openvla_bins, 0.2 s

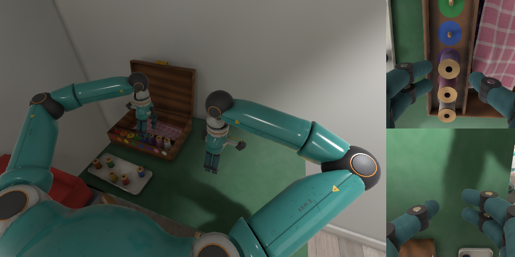R 72 114 637, 3 74 68, -38 63 -67, 24, tips 0 -21 146, 12 20 146, -12 20 147. L -187 9 840, 3 73 68, 38 -64 67, 40, tips 0 29 145, 12 -28 146, -12 -27 146. Base. Camera 1479, -3 -73 -68

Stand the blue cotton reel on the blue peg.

128 128 128 128 128 128 48 128 128 128 128 128 128 128 128 128 127 129 127 128 128 128 80 128 128 128 128 128 128 128 128 128 128 128 128
